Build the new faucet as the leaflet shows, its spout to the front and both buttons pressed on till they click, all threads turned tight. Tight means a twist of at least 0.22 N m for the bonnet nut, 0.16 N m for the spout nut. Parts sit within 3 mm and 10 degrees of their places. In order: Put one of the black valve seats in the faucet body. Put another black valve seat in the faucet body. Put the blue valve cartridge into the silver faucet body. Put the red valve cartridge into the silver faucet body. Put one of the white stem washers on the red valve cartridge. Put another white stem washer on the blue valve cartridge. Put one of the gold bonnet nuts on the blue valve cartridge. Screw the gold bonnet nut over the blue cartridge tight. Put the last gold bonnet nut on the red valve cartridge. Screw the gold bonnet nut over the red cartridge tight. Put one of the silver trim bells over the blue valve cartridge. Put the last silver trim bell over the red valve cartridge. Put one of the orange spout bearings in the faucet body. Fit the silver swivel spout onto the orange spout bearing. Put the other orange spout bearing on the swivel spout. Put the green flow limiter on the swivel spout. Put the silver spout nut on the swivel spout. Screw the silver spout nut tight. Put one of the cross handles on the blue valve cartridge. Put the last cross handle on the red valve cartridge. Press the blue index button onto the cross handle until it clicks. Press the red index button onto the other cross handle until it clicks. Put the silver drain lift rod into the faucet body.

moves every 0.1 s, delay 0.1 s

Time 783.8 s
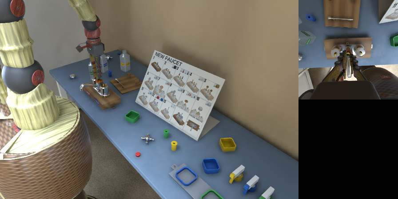C536 R432667535500600500561500421009e410517472

hold
R500501499
R500503499500500499500
R500505499
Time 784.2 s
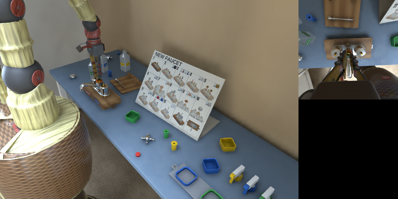C536 R432668535500600500561500421009e410517472

R500504499
R500505498
R500507499
hold
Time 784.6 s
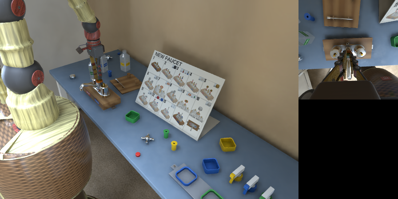C536 R432670535501600500561499421009e410518474

hold
hold
R500498499501500500510
R500498499501500500507
hold
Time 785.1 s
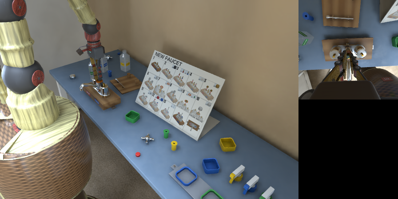C536 R432672535501600499561499421009e411519475

hold
R500498499
hold
R499494499500500500500
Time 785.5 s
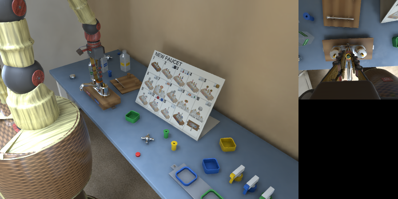C536 R432672535501600500561499421016e411519474

R498486501500499500500
R491480507500495500540
R481479516500489500540
R471487525500484500540
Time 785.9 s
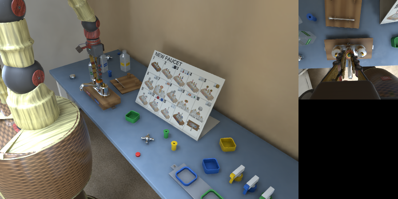C536 R431667537501600500563500423016e409517473

R465496532500482500540
R463504533500481501540
R463508533500481501540
R464509533500481501536
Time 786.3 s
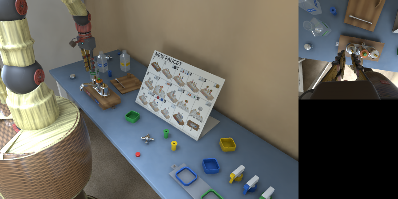C536 R417665549501600500580499440024e404519479

R464509533500481501500
R464509533501481501500
R463510532501480501500
R463511532501480501500
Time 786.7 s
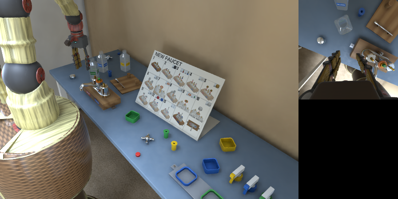C536 R403669563501600499593499463056e398525489

R464512532501481501500
R466516532501481501500
R467520530501481501500
R471525525501482501500
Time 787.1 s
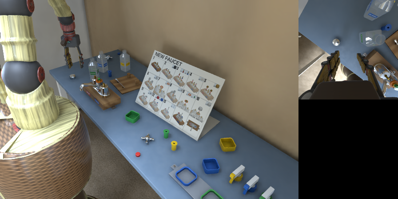C536 R388675576500600499599499489060e391533500

R478528520501484501500
R486527512501488501500
R493522505501494500500
R497514501
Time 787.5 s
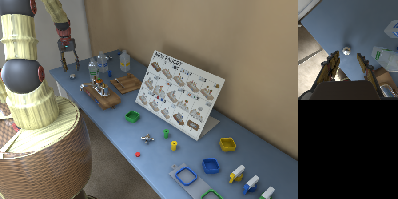C536 R379686585500600499599500512060e386544510

R499508499
R500504499
hold
hold
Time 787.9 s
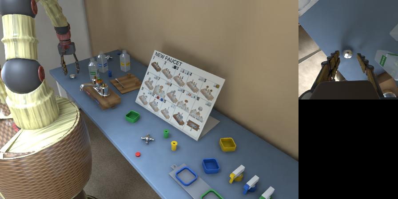C536 R378691586500600499599500513060e386547512

hold
R499506499501500500489
R499513500
R499518499
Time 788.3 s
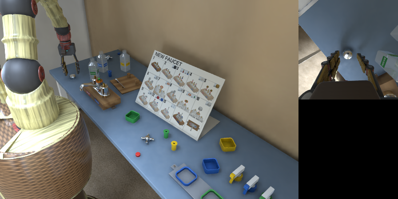C536 R378693586500600500599500513060e386547512

R499515500
R500509498
hold
hold
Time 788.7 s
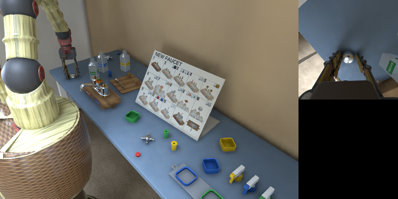C536 R378699587500600500599500513048e385552515

R500497499500500501480
hold
hold
hold
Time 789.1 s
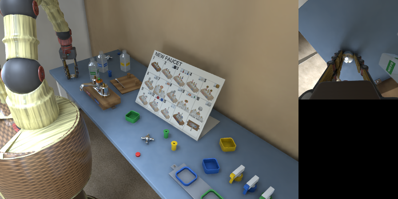C536 R378699587499600500599501513037e386552515

hold
hold
R500497498
R501489497500499500490
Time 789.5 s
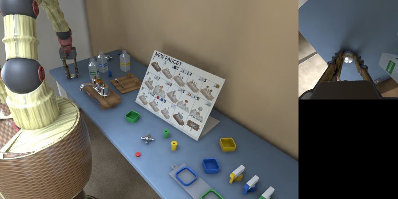C536 R378699586499600500599501513036e386552515

R503478495500498500500
R511466488500493500500
R521460479500489500500
R530461471500486500500
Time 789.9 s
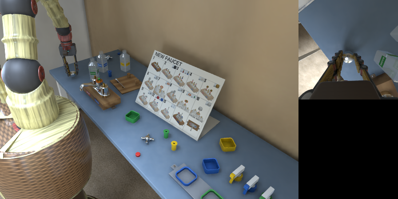C536 R380690584499600500598500519036e387546511

R536466466499484500500
R539471463499483499500
R540474462499484499500
R541475461499484499500
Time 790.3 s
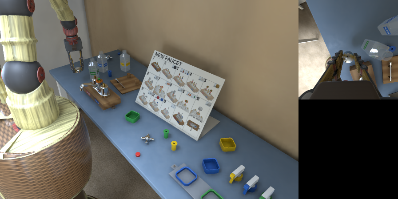C536 R395677571499600501592500540036e394533499

R541476460499484499500
R541475461499484499500
R541476460499484500500
R542476461499484500500
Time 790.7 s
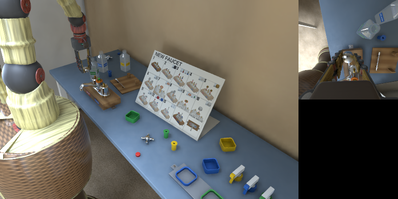C536 R411668555499600501581500559036e401523485

R542479461499484499500
R539486463500485499500
R534496467499487499500
R524506477499491499500
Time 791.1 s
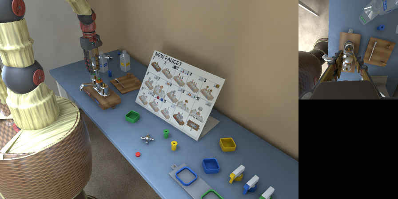C536 R427662540499600501566500575036e407516472

R513513487499494499500
R505513495
R501508498
R500502498
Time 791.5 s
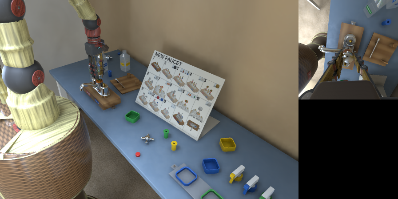C536 R432667536500600500561500580036e410517472

hold
hold
hold
hold
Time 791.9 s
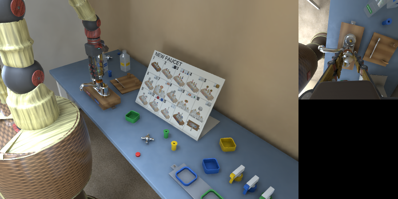C536 R432667536500600500561500580036e410517472

R499501499
R499504499
R499507498
R499506499
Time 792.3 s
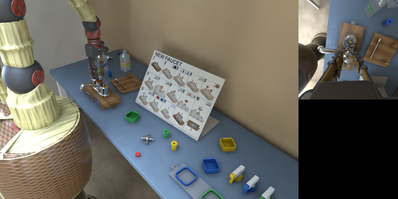C536 R432669536500600500561500580036e410517473

R500503498
R500500501500500501500
hold
hold
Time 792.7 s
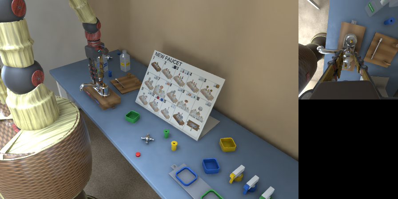C536 R432670535500600500561501579036e411518474

R500500500500521500500
R500500500500542500500
R500500500500554500500
R500500500500555500500
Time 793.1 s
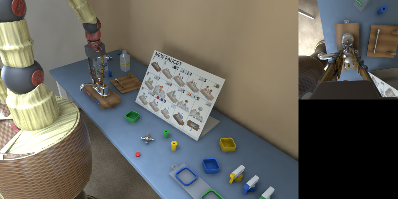C536 R432670535500600499585501553036e411518474

R500500500500556500500
R499500500500556500500
R499500501501556500500
R499500501501555500500
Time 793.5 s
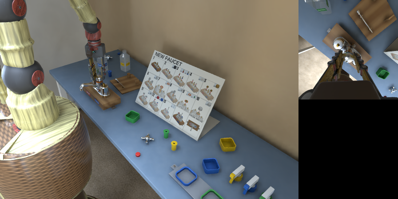C536 R432670535499600499598501480036e411519474

R499500501501555499500
R499500501500556499500
R499500501500556499500
R499500501500556500500
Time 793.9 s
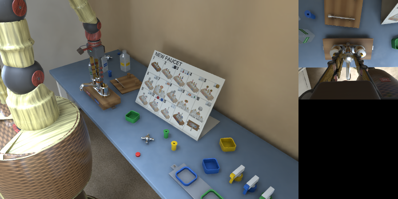C536 R432670535499600499557500418036e411518475

R499499501501555500500
R499499501501555499500
R499499501500556499500
R499499502500556500500
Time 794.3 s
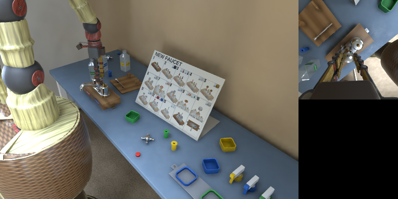C536 R432670535500600499485499401036e411518474

R499499502501556500500
R500499502501555500500
R500499502501555500500
R500499502501556500500
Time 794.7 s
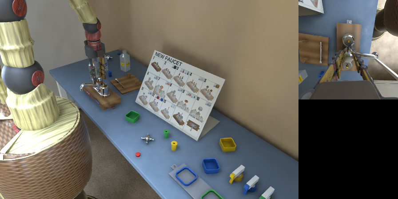C536 R432671535499600499421499439036e411518475

R500499502501556500500
R500499502500552499510
R500499502501534499508
R500499501501515500500
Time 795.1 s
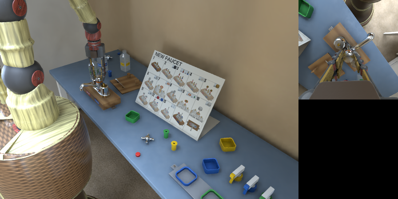C536 R432671535499600498400499507036e411519475

R500499501
hold
hold
R500498497501496500500
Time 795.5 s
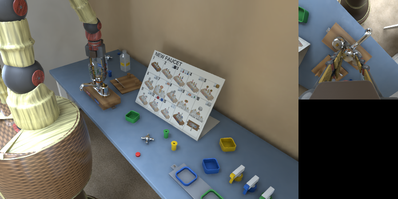C536 R432671536499600499401499513044e411519475

R500498497501477500500
R500498498500456500500
R500498499500444500500
R500498499500441500500
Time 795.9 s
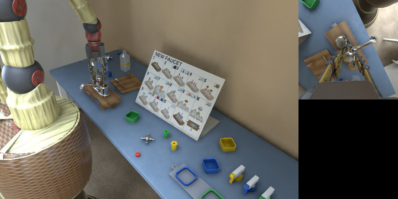C536 R432671536499600500404499473044e411518475

R500499499501441500500
R499498498501441500500
R499498498500441501500
R500498499500440500500
